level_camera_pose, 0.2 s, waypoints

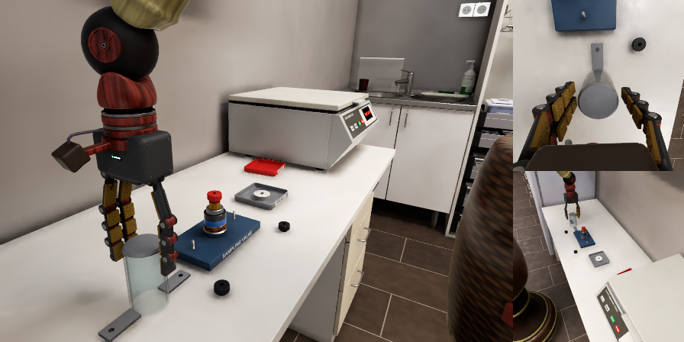R -155 272 398, 0 100 0, 87 0 -49, 74. Base. Camera 1112, 1 34 94, 100 -2 0
R461568350500600500587500451074 B500500500

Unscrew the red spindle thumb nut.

hold
